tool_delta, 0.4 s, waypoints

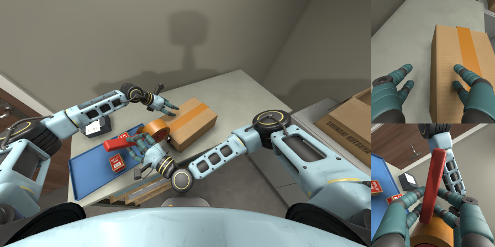R -186 397 205, -82 -4 58, 30 -89 35, 15, tips 21 -18 131, 19 13 128, -19 6 127, -19 -25 133. L -84 496 451, 57 75 33, 65 -17 -74, 77, tips 19 46 131, 19 -47 131, -19 -47 131, -19 48 131. Base. Head 0 55. Camera 617, 0 82 57, 100 0 0

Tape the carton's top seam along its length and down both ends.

R481527495491500526486t497532482i500461473m500469477r500553460 L495498505502499502501t500500500i500500500m500500500r500488501 B500500500
